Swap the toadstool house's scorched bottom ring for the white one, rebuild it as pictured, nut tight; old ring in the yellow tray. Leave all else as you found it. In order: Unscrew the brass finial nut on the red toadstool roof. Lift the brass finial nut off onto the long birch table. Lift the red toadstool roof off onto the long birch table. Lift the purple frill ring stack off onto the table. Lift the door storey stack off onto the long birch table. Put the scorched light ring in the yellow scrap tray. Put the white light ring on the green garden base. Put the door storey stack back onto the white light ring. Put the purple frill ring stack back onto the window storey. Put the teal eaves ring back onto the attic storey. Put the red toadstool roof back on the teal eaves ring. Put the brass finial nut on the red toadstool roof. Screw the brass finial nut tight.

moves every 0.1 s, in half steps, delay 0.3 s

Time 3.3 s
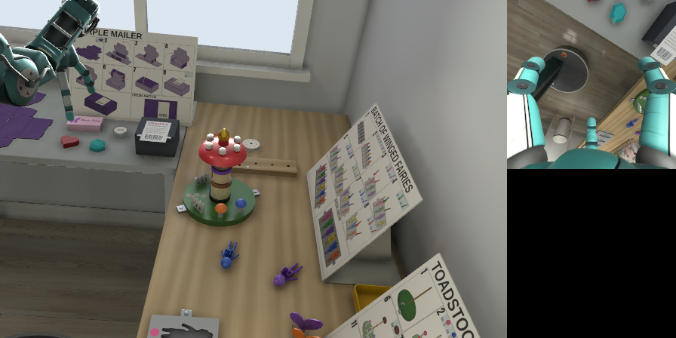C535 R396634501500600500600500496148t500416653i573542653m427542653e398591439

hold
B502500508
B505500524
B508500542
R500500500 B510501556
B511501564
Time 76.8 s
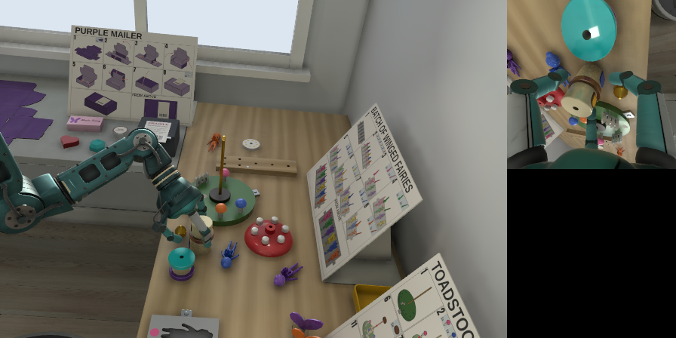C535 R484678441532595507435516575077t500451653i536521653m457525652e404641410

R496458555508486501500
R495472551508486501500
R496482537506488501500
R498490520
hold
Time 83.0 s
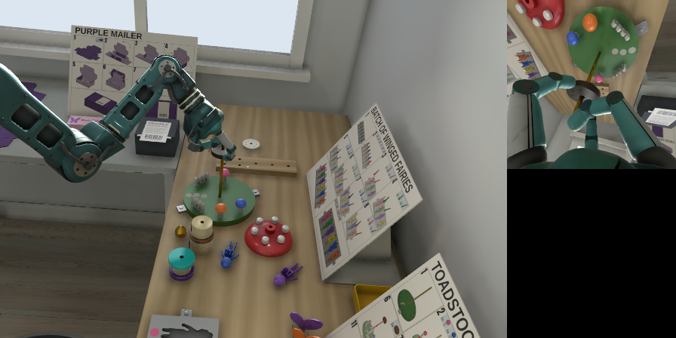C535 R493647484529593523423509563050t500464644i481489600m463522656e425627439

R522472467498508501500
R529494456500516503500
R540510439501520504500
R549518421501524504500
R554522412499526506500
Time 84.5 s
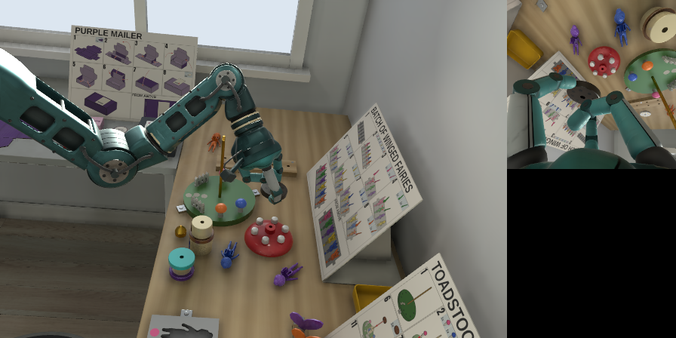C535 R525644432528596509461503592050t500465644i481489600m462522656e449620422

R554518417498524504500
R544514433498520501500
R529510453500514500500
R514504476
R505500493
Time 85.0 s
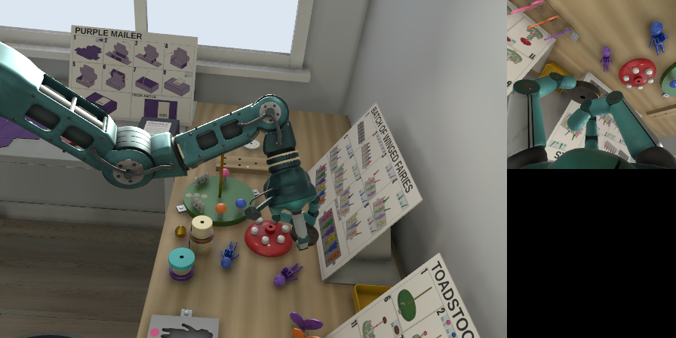C535 R539649409524597503483501599050t500465644i481489600m462522656e460610414

hold
hold
hold
hold
R499500498
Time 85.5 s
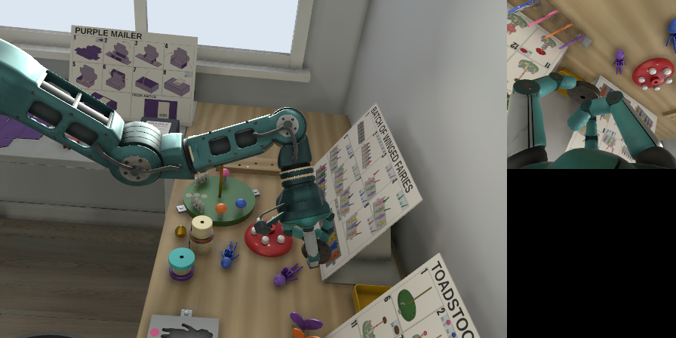C535 R542650404524597502487501599050t500465644i481489600m462522656e462608412

R497500497 B501500501
R496500498 B502500502
R495500497 B503500503
R493500495 B504500504
R491500492500502500500 B505500504
R490500490 B505500505
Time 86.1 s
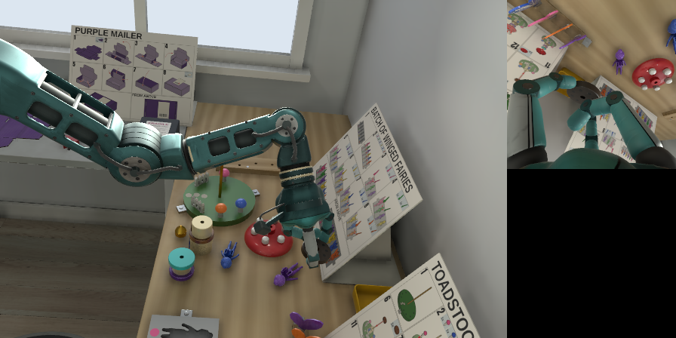C535 R542650404525597502486501599050t500465644i481489600m462522656e462609412

R487500487500502500500 B506500506
R486500486 B508500507
R486500483498502501500 B509500507
R485502481 B509500508
R482500478500504500500 B510500509
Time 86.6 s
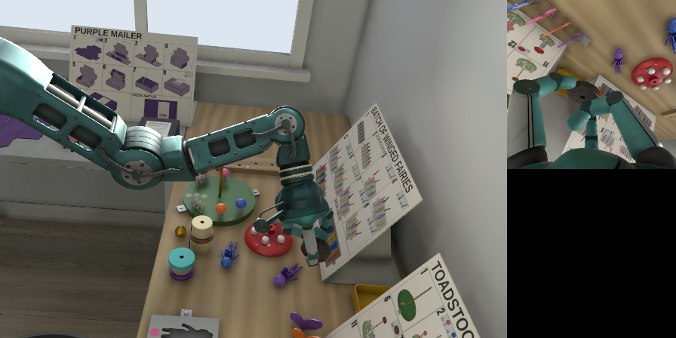C535 R542650405525597502486501599050t500465644i481489600m462522656e462612413

R478498477 B511500510
R478500474500504500500 B512500510
R477502472 B512500511
R477500469500504500500 B513500512
R476500468500504500500 B514500512
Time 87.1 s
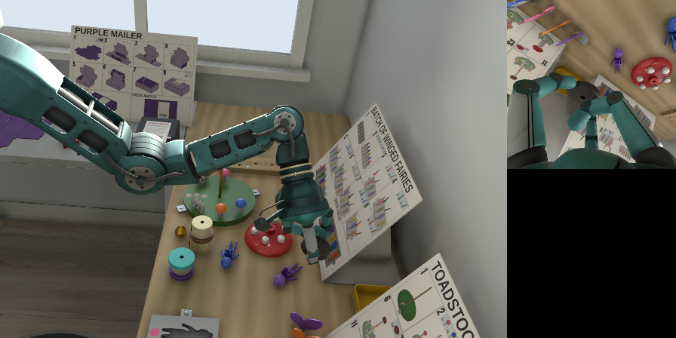C535 R542650406525597502486501599050t500465644i481489600m462522656e463616415

R475500466498504501500 B514500512
R474500465498506501500 B514500513
R474500465500506500500 B515500514
R472500463 B516500514
R471500462501504502500 B516500514
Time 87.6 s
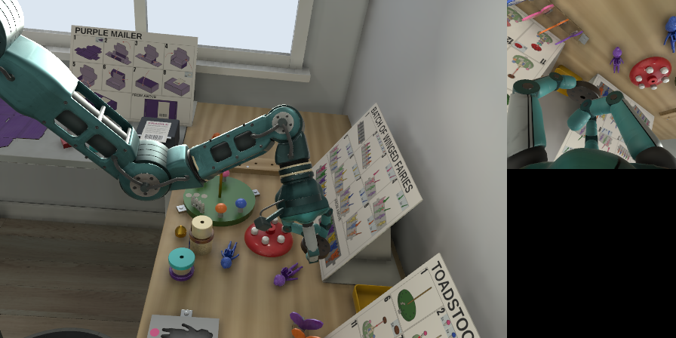C535 R542650407524597502485502599050t500465644i481489600m462522656e465621417

R470500460501506502500 B517500514
R471500459500506500500 B517500515
R470500457498506501500 B517500515
R469500459498506501500 B517500515
R467500457500506500500 B518500515
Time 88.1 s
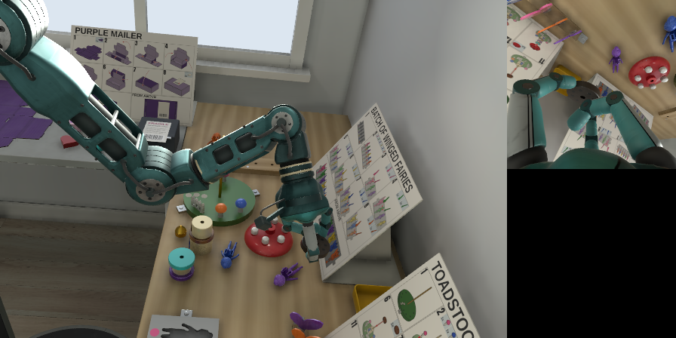C535 R542650408524597503484501599050t500465644i481489600m462522656e467625419

R470500457500506500500 B518500516
R470500457500506500500 B517500516
R470500457500506500500 B517500516
R468500454498506501500 B517500515
R469500456498506501500 B517500515
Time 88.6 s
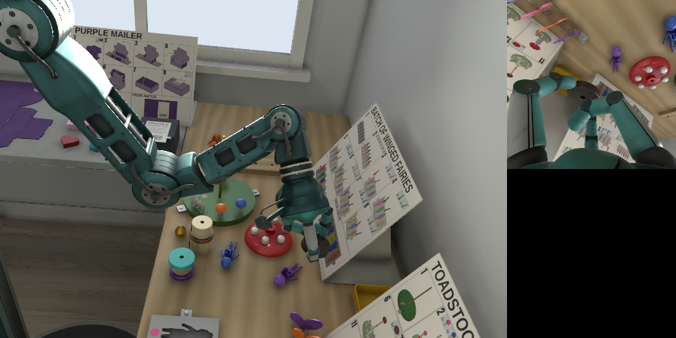C535 R542650408524597503484501599050t500465644i481489600m462522656e470629422

R469500456500506500500 B517500515
R470500457500506500500 B517500515
R470500457500506500500 B517500514
R473500458500506500500 B517500514
R473500458498506501500 B516500514
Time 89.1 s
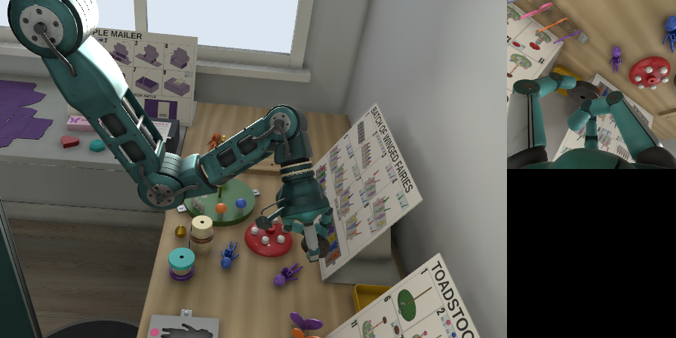C535 R542650408525597503484501599050t500465644i481489600m462522656e472632425

R473500460498506501500 B515500514
R474498462 B515500513
R474500462500504500500 B514500512
R475500463500506500500 B514500512
R476500465500506500500 B513500511
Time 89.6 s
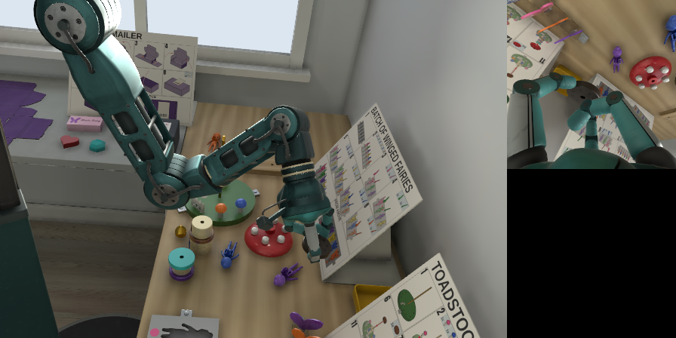C535 R543650408524597503485501599050t500465644i481489600m462522656e473634428

R478500467500506500500 B513500511
R479500468 B512500510
R479500471498504501500 B511500510
R480500472498504501500 B510500509
R483500473500504500500 B509500508
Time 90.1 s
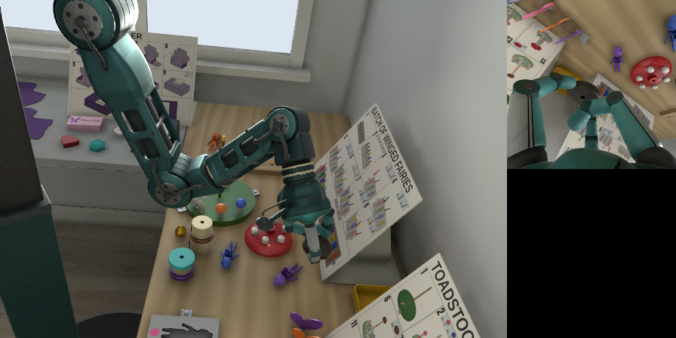C535 R543650407524597503485501599050t500465644i481489600m462522656e475636431

R485498476500504500500 B509500507
R485500479500504500500 B508500506
R488500482 B507500506
R489500483499502498500 B506500505
R490498485499502498500 B505500504
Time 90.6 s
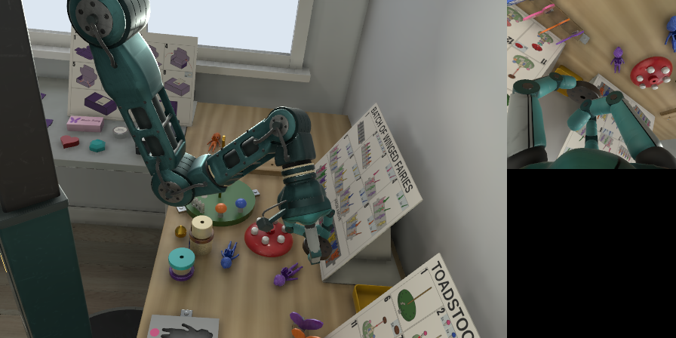C535 R543650407524597503485501599050t500465644i481489600m462522656e477636433

R491500486500504500500 B504500503
R494500489 B503500502
R495500491
R498500494 B501500501
R499500496
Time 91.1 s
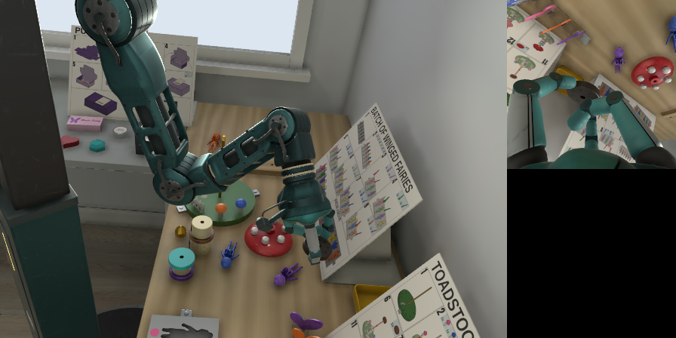C535 R543650406525597502486501599050t500465644i481489600m462522656e477637434

R499500496
hold
R500498500500502500500
hold
R500500500
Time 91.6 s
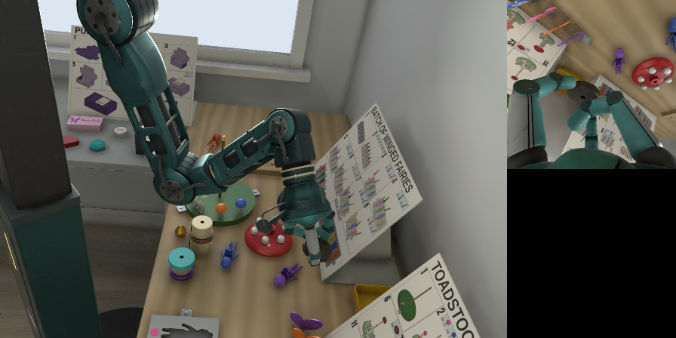C535 R543650405524597502486501599050t500465644i481489600m462522656e477637434

hold
hold
hold
R520514502500504500500
R541528503500508500500
R563542505500512500500
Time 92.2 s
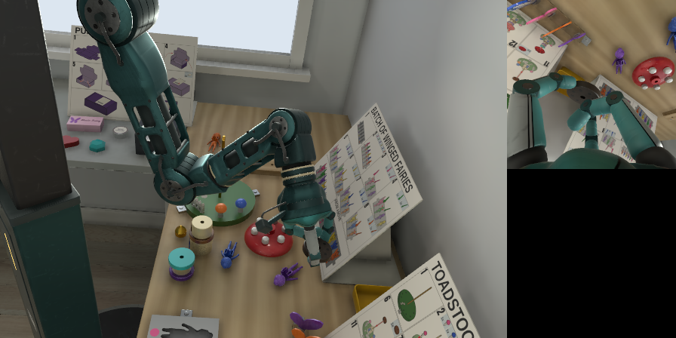C535 R543650405524597502487501599050t500465644i481489600m462522656e477637434

R578552506500514500500
R580556507499516498500
R576554505499514498500
R565550504
R558544504
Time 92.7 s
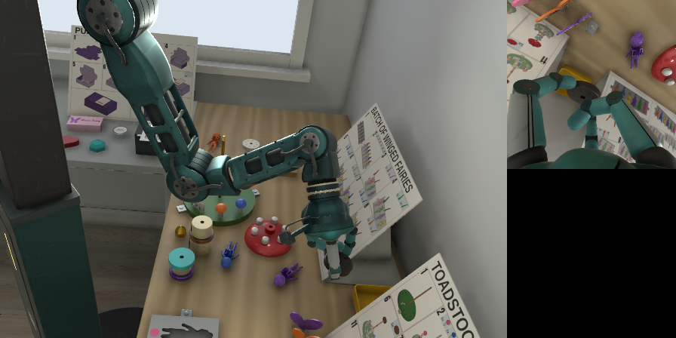C535 R559662406524597499498501600050t500465644i481489600m462522656e486633435

R554542502500502497500
R551544502
R547544500
R542544497
R529542492
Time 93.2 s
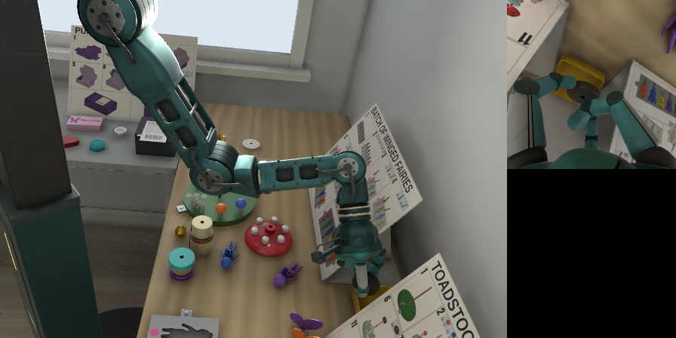C535 R575675407524597498502501600050t500465644i481489600m462522656e497628435

R517538489
R506534492
R502530496
R500526500
R500520500
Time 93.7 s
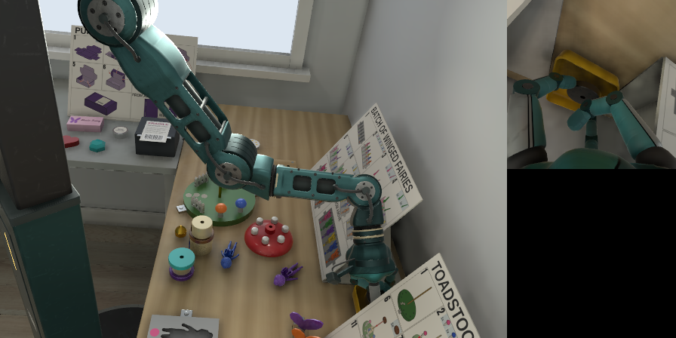C535 R582685405524597498502501600050t500465644i481489600m462522656e503623434

R500512500
hold
hold
hold
Rt500501500m489506500
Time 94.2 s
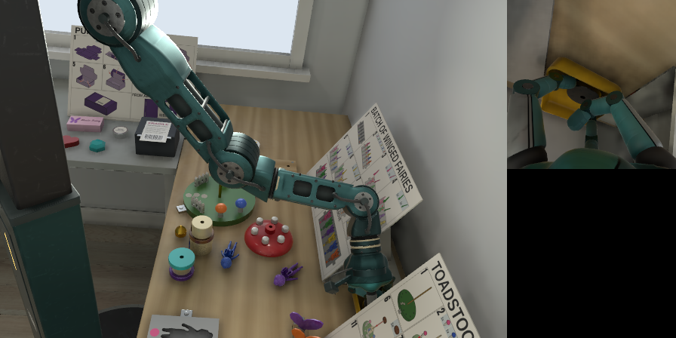C535 R582690405525597498502501600050t500465644i481489600m462522656e504622433

Rt500501500m483510499
Rt500499500m482510498
Rt500499500m493504498
Rm503498498
Rm506496499
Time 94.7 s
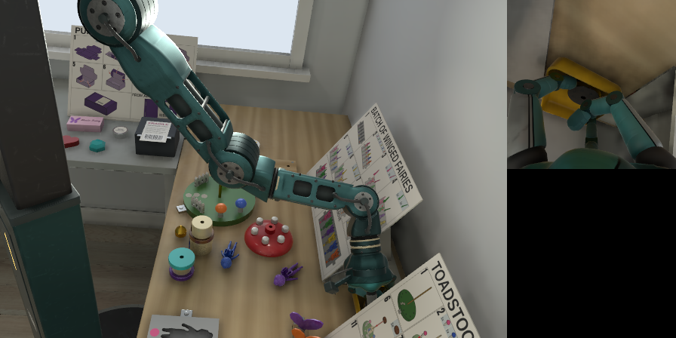C535 R582690405525597498502501600061t500466644i481489600m448530656e504622433

Rm506497499
hold
hold
Rm501499500
hold
hold
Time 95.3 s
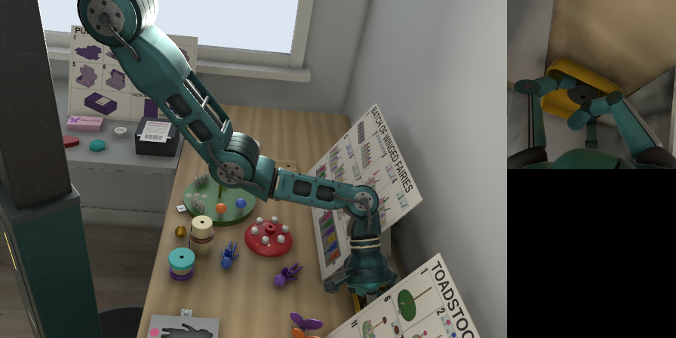C535 R582690405525597498502501600057t500465644i481489600m453527654e504622433

R500488500
R500476500
R500470500m500500499
R498470501
R494466508
R485460513
R466454509
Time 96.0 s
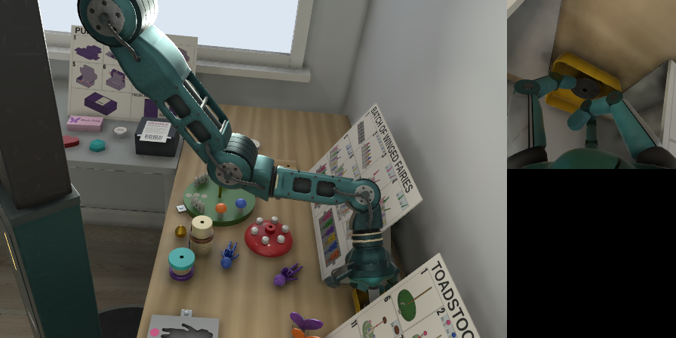C535 R582684405525597498502501600057t500465644i481489600m454527653e503623433

R449448503
R438444500
R433444498
R432444499500496503500
R433444503500492503500
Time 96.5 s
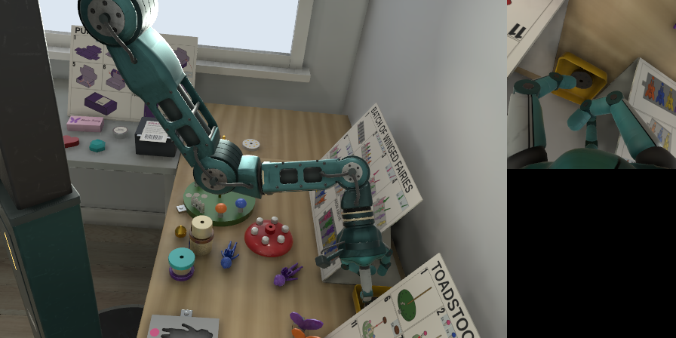C535 R572671407525597498502501600057t500465644i481489600m453527653e494629435

R433444516501490502500
R432446530501490502500
R443460547500484500500
R458476563499478498500
R468490581499476498500
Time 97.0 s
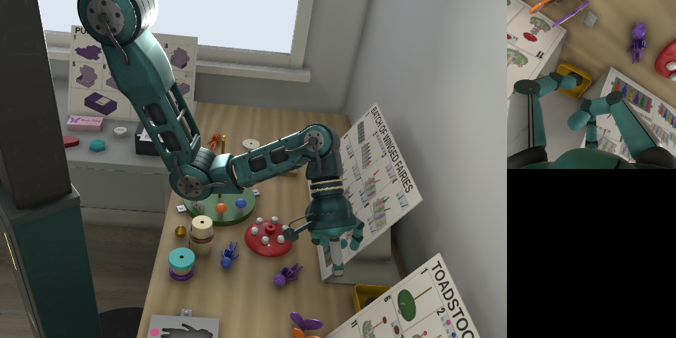C535 R554656410525597500495501600057t500465644i481489600m453527653e483635436

R471494597502474499500
R470496605502474499500
R470496605500476497500
R470496605500476497500
R470496605502476499500
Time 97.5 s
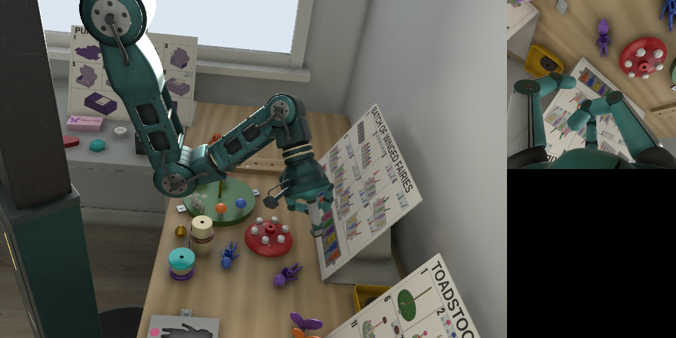C535 R544652433527596505473503596057t500465644i481489600m453527653e473638443

R471496604502476499500
R471498607502474499500
R471496607502474496500
R470496605502476496500
R471496604502476499500
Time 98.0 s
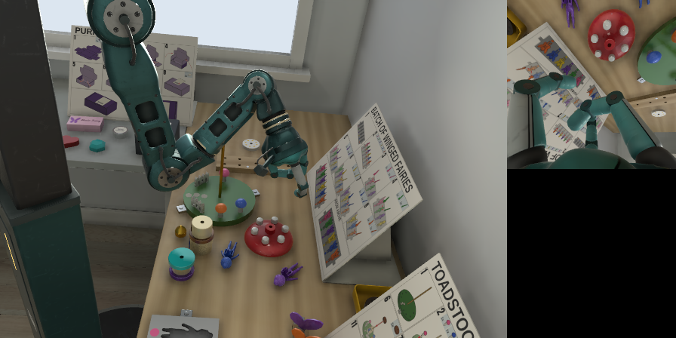C535 R536651461527596510453504588057t500465644i481489600m453527653e467639449

R473496605502474499500
R473500605502472499500
R473504605502470496500
R473510605502470496500
R473516605503470497500
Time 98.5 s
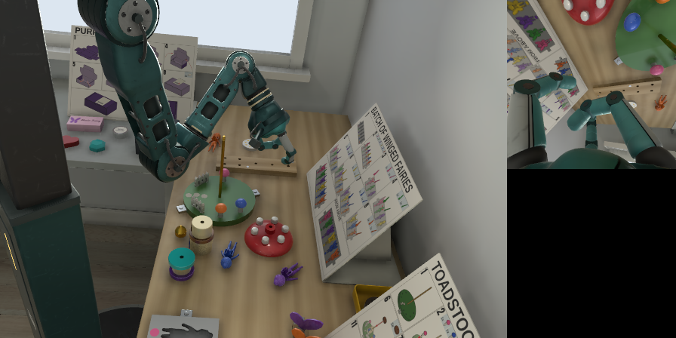C535 R528651490527595517433506574057t500465644i481489600m453527653e466639457

R475520606502476499500
R476526603502482499500
R477534601503484497500
R480540599503482497500
R481544596503482500500
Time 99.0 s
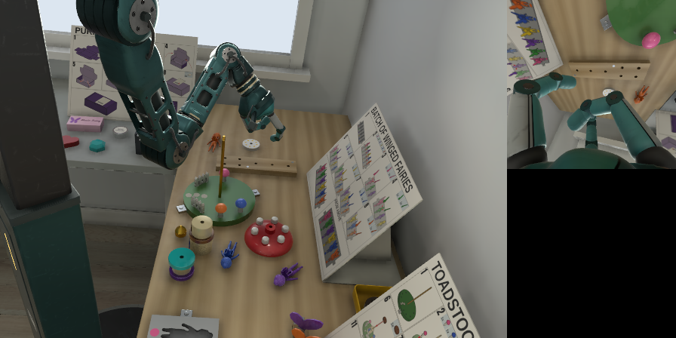C535 R522655518525594523418508557057t500465644i481489600m453527653e465636466

R482548595503482500500
R484552594503482497500
R484552588503482497500
R487542570503486497500
R492530548502490499500
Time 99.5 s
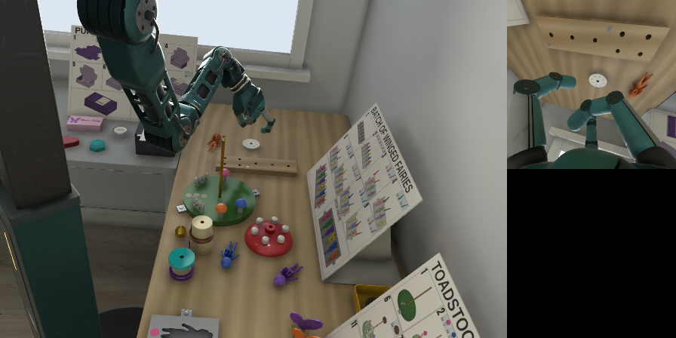C535 R516668545522594528410509543057t500465644i481489600m453527653e465632477

R498516523
R501504507503498500500
hold
hold
Rt500491503m503498500
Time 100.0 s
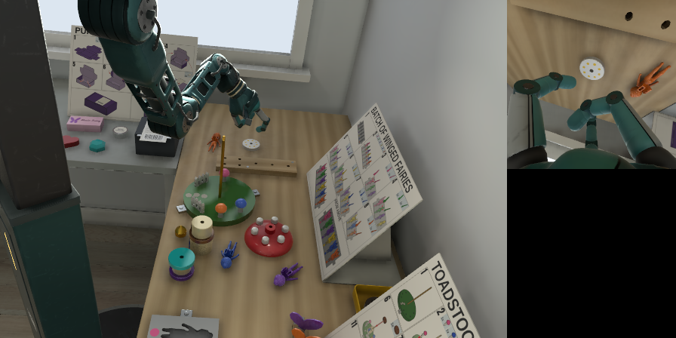C535 R514674556520593530407509535057t500465644i481489600m453527653e465629483

R500500500
Rt500493502
hold
Rt500499500
hold
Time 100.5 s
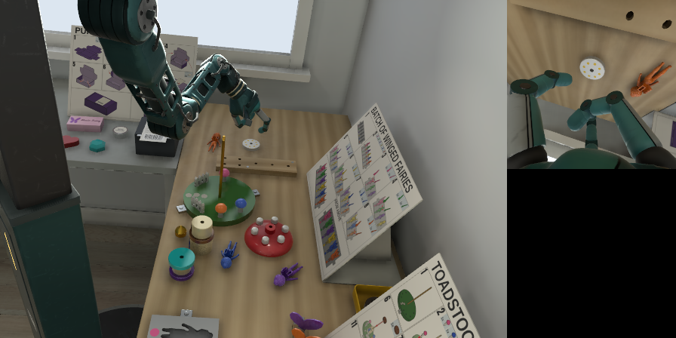C535 R514674556520593531407509535061t500457647i481489600m456525653e465629483

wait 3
R500530500
R499562498t500500499
R499580498
R500578500
R500558500
R499532498
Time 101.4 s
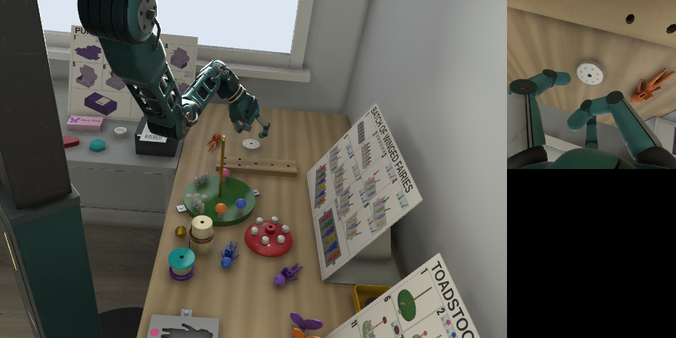C535 R514683556520593531407509535061t500456646i481489599m456525653e465630482

R499512498
Rt500502499
Rt500503498
R499506498
Rt500492503m509495500
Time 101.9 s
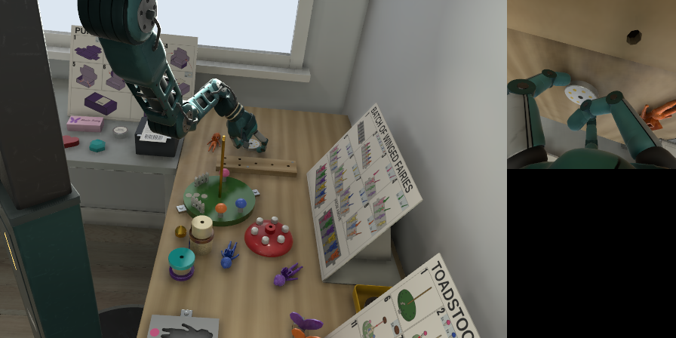C535 R514693556521593531407509535061t500456645i481489599m456525653e465629483

Rt500497502m512493501
Rt500514499m512493501
Rm512493500
Rt500512498m512493499
Rm515492498
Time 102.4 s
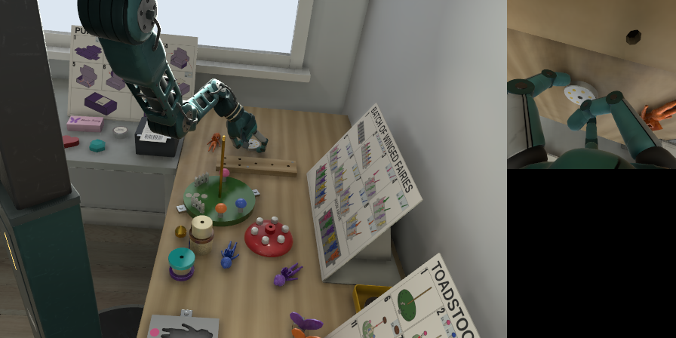C535 R514693556521593531407509535055t500456645i481489599m464521653e465629483

hold
hold
hold
hold
R500498497
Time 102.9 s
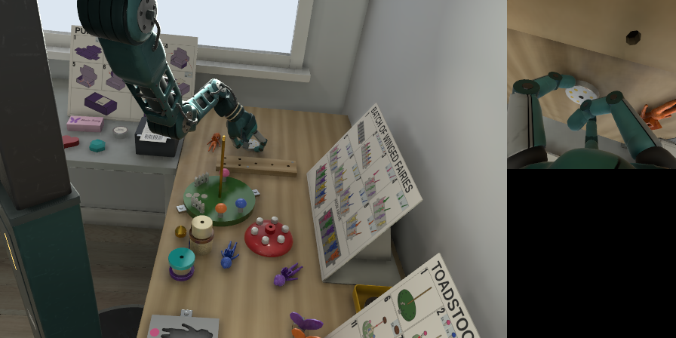C535 R514693556521593532407509535050t500464645i481489599m463521655e465629483

R500486497
R500466500
R498448501
R494426502
R488410505
R476404512500494500500
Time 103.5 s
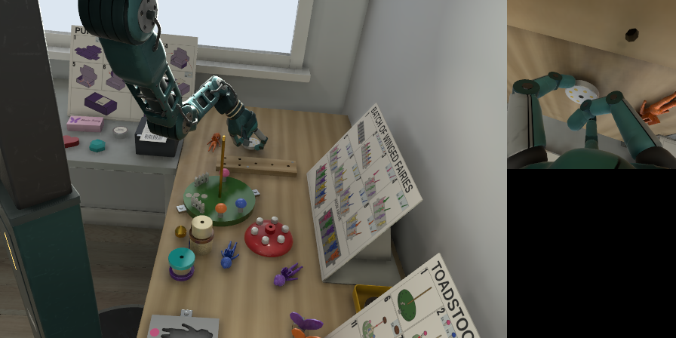C535 R514690556520593531407509535050t500464645i481489599m463521656e465630482

R467408517498490501500
R463410518498490501500
R460410517500490500500
R458410519500490500500
R458410519500490500500
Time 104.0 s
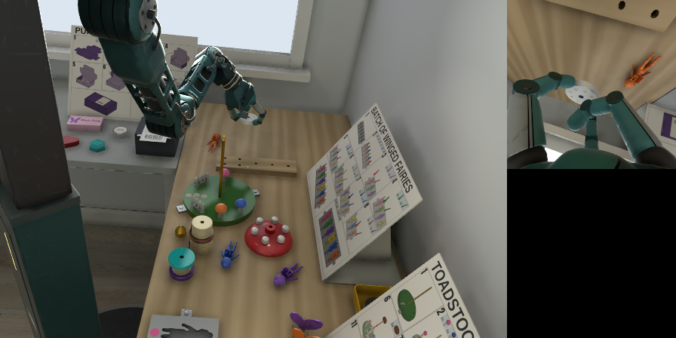C535 R509667558519593532406509532050t500464645i481489599m463521656e463629484

R460412517500490500500
R461416516498490501500
R469434513498492501500
R479456509500494500500
R489478506
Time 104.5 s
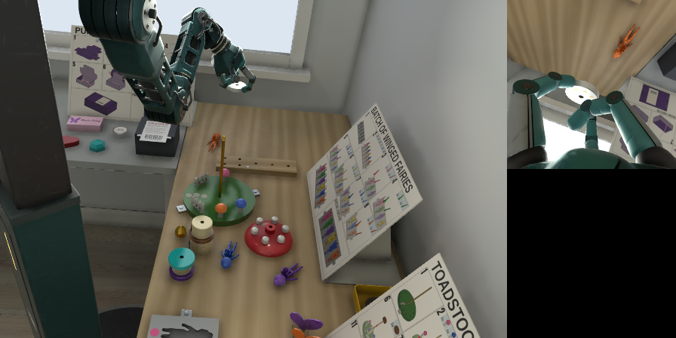C535 R497640563516593534403509522050t500464645i481489599m463521656e460622494

hold
hold
R502500499
hold
B494500495
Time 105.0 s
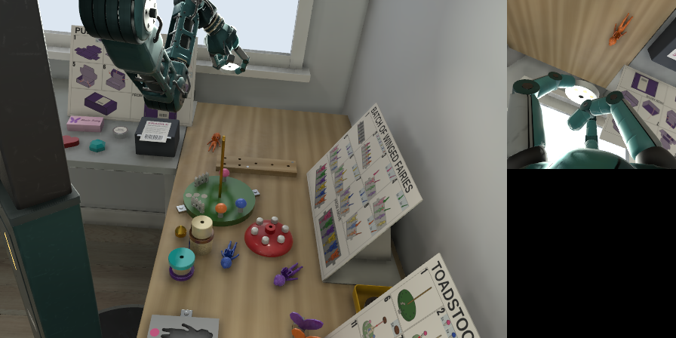C535 R493632565515593534402509519050t500464645i481489599m463521656e459620497

B482500486
B469501475
B458501465
R494494492 B449502458
B442502453
R502500499 B437503449
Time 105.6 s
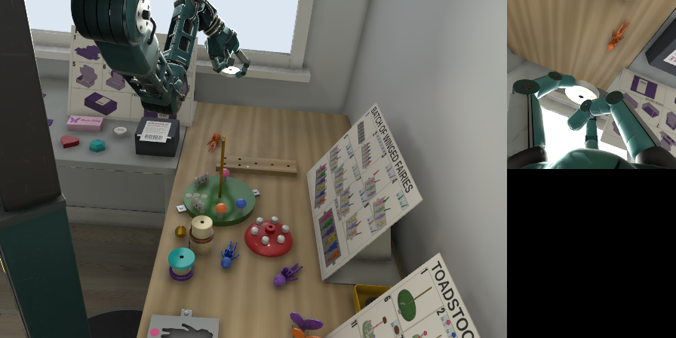C535 R494633557516593533403508524050t500464645i481489599m463521656e455620488

B435503447
B436503448
B439503452
B445502456
B454502464
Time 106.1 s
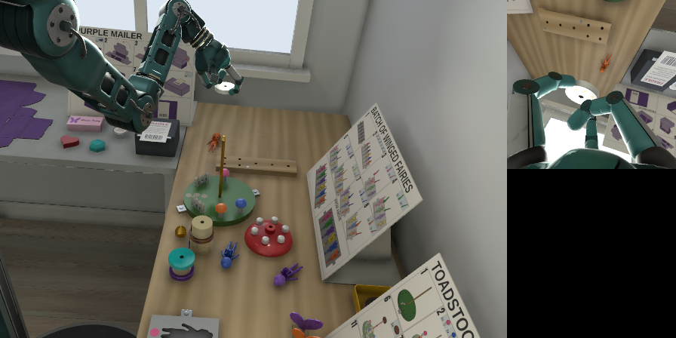C535 R489632525522593530409509541050t500464645i481489599m463521656e438620465

B465501472
R504504505 B476501481
B489501492
R503502503
hold
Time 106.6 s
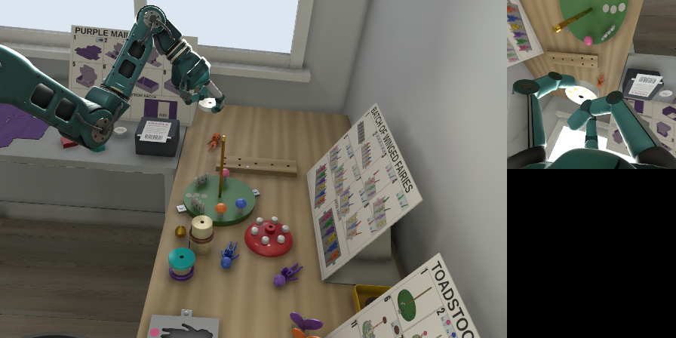C535 R481632502526593526416509553050t500464645i481489599m464521656e424620451

hold
hold
hold
R512498477500504500500 B500500500
R530500455500508500500
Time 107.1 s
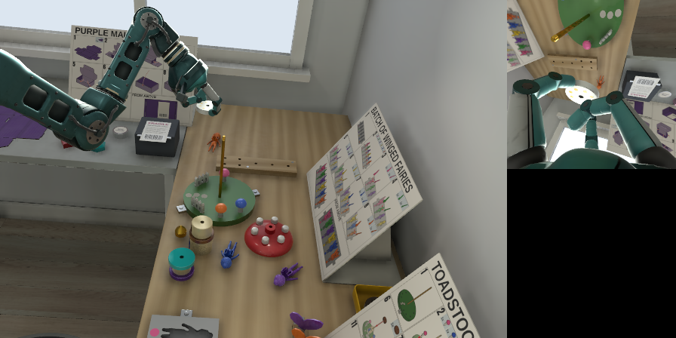C535 R481632502526593526416509554050t500464645i481489599m464521656e423620451

R544500433500512500500
R549502424500514500500
R536516437500510500500
R521530462500506500500
R510534484
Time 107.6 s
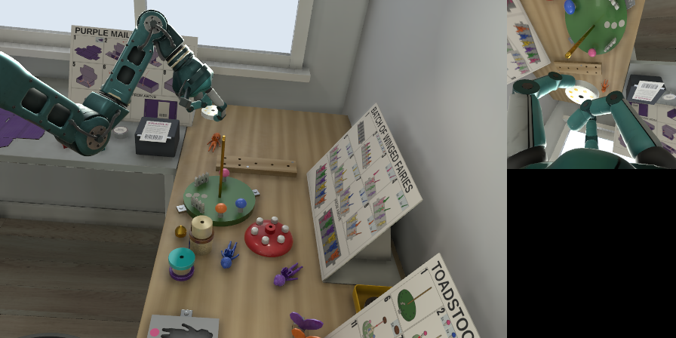C535 R487632491528593524420509559050t500464645i481489599m464521656e427622445

R505528496
R500524500
R498518501
R500510500
hold
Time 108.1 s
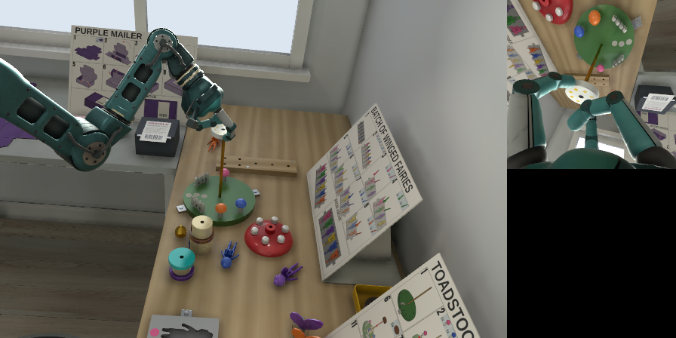C535 R491639483529593523422508562050t500464645i481489599m464521656e426626440

hold
R497500500
R497502500
R497520500
R497540500
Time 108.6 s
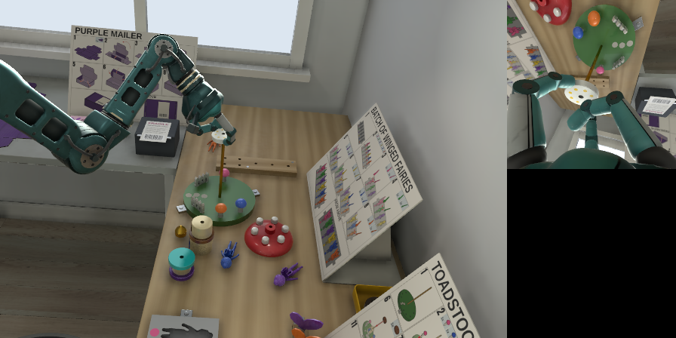C535 R492641484529593523422509563050t500463645i481489599m464521656e426626440

R497562500
R497578500
R497584500
R497584500
R497584500
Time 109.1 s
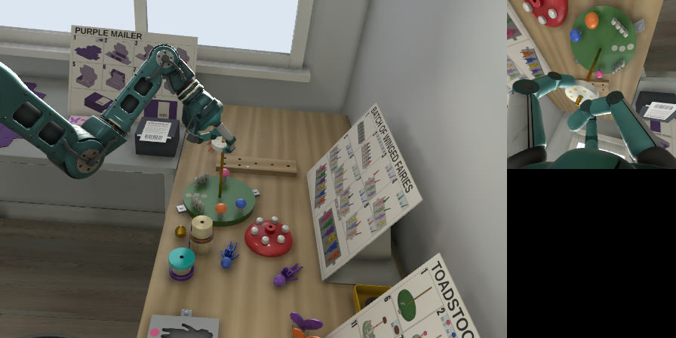C535 R492651484529593523423509563050t500463645i481489599m464521656e423629436

R496584501
R496584501
R497580500
R497566500
R497548500
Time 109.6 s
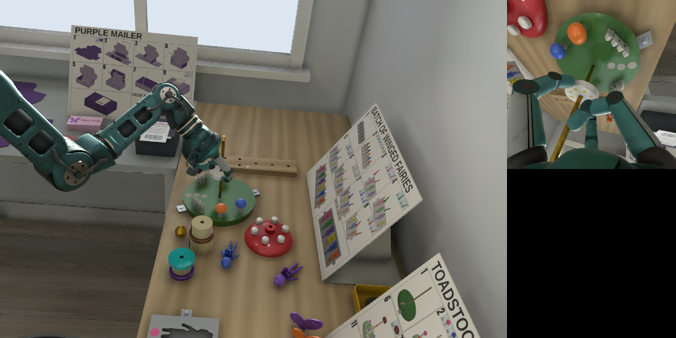C535 R492673484529593523423509563050t500463645i481489599m464521656e419632432

R497532500
R497522500
R497514500
hold
hold
